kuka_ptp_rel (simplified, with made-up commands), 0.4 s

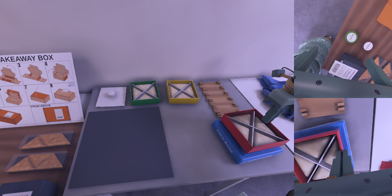R joints 118 112 -103 119 -129 118 -23, 291 -517 93, -4 8 -100, -16 -99 -7, 2. L joints 127 108 -98 138 148 -135 -8, 286 429 155, -1 0 -100, 100 0 -1, 110. Torso joints 235. Base. Head -21 46. Camera 187 -29 470, 66 -25 -71, -35 -94 0

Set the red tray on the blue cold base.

R: PTP_REL {A1 -0.10, A2 -0.30, A3 -0.67, A4 -0.83, A5 0.38, A6 -0.98, A7 -0.02}
R: GRIP(0.3)
